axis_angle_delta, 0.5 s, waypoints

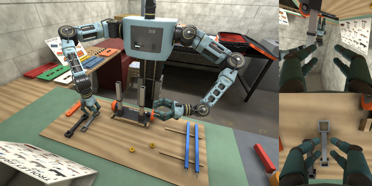R 444 -231 67, -6 0 -100, -3 100 0, 22, tips 19 -19 131, 19 19 131, -19 19 131, -19 -19 131. L 410 155 186, 22 -97 -6, 95 23 -21, 39, tips 18 28 131, 19 -28 131, -19 -28 131, -19 28 131. Base. Camera 927 222 652, -78 -24 -58, -31 95 3

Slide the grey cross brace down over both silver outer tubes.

right position: -0.1 -0.2 -4.1; rotation: 0.13 -0.99 0.03 0.5; gripper: 2.2; thumb: 0.0 0.0 0.0; index: 0.0 0.0 0.1; middle: 0.0 0.0 0.0; ring: 0.0 0.0 0.0
left gripper: 3.9; index: 0.0 0.0 0.0; middle: 0.0 -0.1 0.0; ring: 0.0 0.0 0.0
base: 0.0 0.0 0.0
